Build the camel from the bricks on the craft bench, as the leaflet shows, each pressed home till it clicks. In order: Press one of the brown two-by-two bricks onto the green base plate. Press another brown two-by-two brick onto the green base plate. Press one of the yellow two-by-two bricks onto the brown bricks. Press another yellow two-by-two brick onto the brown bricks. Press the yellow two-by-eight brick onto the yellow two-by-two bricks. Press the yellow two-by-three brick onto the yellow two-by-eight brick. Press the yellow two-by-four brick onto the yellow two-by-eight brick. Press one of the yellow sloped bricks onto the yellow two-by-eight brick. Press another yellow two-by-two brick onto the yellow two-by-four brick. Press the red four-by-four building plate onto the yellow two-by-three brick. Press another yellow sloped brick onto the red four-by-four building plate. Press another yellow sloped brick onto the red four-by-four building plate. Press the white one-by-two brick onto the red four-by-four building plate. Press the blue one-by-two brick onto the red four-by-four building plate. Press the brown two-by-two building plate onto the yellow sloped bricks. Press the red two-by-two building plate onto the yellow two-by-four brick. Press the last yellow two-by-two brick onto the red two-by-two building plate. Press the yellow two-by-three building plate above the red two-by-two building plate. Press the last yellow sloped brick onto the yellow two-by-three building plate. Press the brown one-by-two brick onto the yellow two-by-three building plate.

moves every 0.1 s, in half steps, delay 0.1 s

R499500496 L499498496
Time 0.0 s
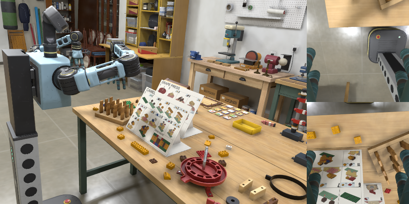C519 R452604618500600500442500581111t519434631i519566631m481566631r481434631e476559546 L377600680500600500558500419112t519566631i519434631m481434631r481566631e309579679

R499494496 L499494496
R499482496e500484502 L499482496e500482500
R500464498e500466502 L500464498e500464500
R500448498e500448502 L500446498e500446500
R499434496e498438500 L499434496e502436501
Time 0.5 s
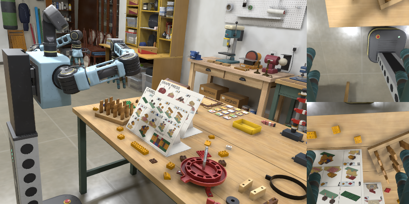C519 R452601618500600500442500581111t519434631i519566631m481566631r481434631e476557546 L377597680500600500558500419112t519566631i519434631m481434631r481566631e309577679

R499430496e498438500 L499428496e502432501
R499434496e498440500 L499434496e502436501
R500440498e499444502 L499438496e502440501
R500444498e500446502 L500444498e502444501
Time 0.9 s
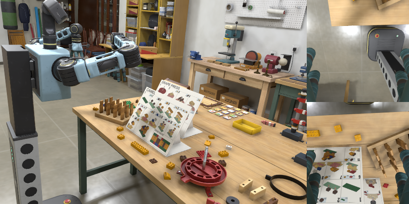C519 R452591618500600500442500581111t519434631i519566631m481566631r481434631e476547546 L377587680500600500558500419112t519566631i519434631m481434631r481566631e309567679

R499444496e500446502 L500444498e500442500
R499446496e502446500 L499446496e500444500
R499456496e502448500 L499456496e498450499
R499472496 L499472496
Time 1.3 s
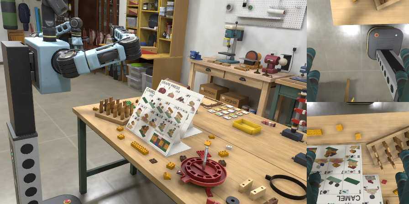C519 R452582618500600500442500581111t519434631i519566631m481566631r481434631e476538547 L377578680500600500558500419112t519566631i519434631m481434631r481566631e309558679

hold
hold
hold
R506502484t500504500i500496500m500496500r500504500
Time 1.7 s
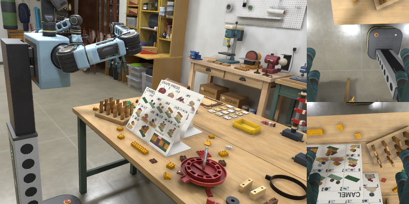C519 R452579618500600500442500581111t519434631i519566631m481566631r481434631e476534546 L377575680500600500558500419112t519566631i519434631m481434631r481566631e309554679

R514510466t500512500i500488500m500488500r500512500
R528522436
R541534406t500511500i500489500m500489500r500511500
R554542380t500511499i500490499m500490499r500510499
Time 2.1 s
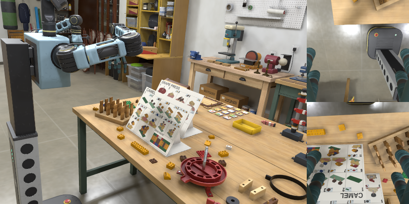C519 R454580614500600500442500581096t519444631i519557632m481557632r481443632e478535542 L377575680500600500558500419112t519566631i519434631m481434631r481566631e309554679

R562546362t500511500i500489500m500489500r500511500e517534356
R567548350t500511500i500489500m500489500r500511500e503536341
R566548346t500512500i500488500m500488500r500512500e487540334 L499498496
R568550346t500512500i500489500m500489500r500511500e470542332
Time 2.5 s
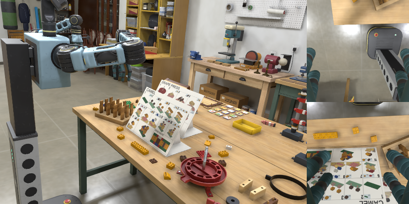C519 R463587595500600501442499581072t519457631i519545631m481545631r481455631e482541520 L377574680500600500558500419112t519566631i519434631m481434631r481566631e309554679

R567550348t500505500i500489500m500489500r500511500
R561548360t500504500i500495500m500495500r500505500
R552544374t500501500i500499500m500499500r500501500
R541534404t500507499i500493499m500493499r500507499
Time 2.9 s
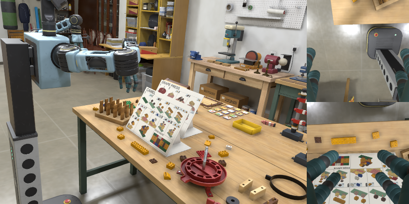C519 R474595571500600501442499581051t519466631i519534631m481534631r481466631e475547494 L377574680500600500558500419112t519566631i519434631m481434631r481566631e309554679

R529526431t500501500i500499500m500499500r500501500
R517514461t500506499i500490498m500490498r500510498
Rt500498500i500501500m500501500r500499500
hold
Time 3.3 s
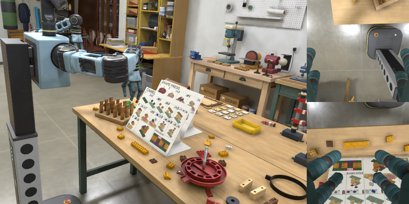C519 R480600558500600500442499581044t519470631i519530631m481530631r481470631e468551482 L377574679500600500558500419112t519566631i519434631m481434631r481566631e309553679

R499500496
hold
hold
hold
hold
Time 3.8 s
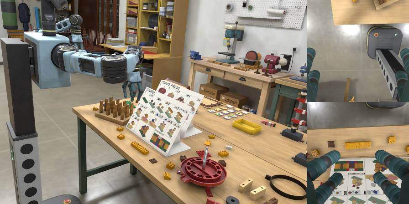C519 R480601557500600500442500581046t519469631i519531631m481531631r481469631e468551482 L377574680500600500558500419112t519566631i519434631m481434631r481566631e309553679

R498498499
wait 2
B501498500
B503492500
B506484501
B509475501
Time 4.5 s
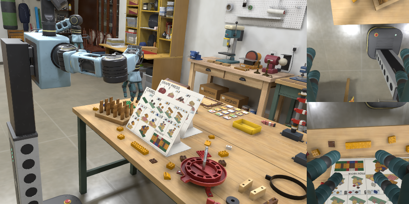C519 R480600557500600500442500581046t519469631i519531631m481531631r481469631e469551481 L378574679500600500558499419112t519566631i519434631m481434631r481566631e310553678

B513466501
B516458501
B518452501
B520447501
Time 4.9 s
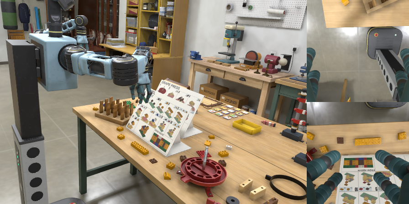C519 R493600549500600500441500581046t519469631i519531631m481531631r481469631e481551473 L390574671500600500559500419112t519566631i519434631m481434631r481566631e322553670

B522442502
B523438502
B524436502
R501500494 B525435501
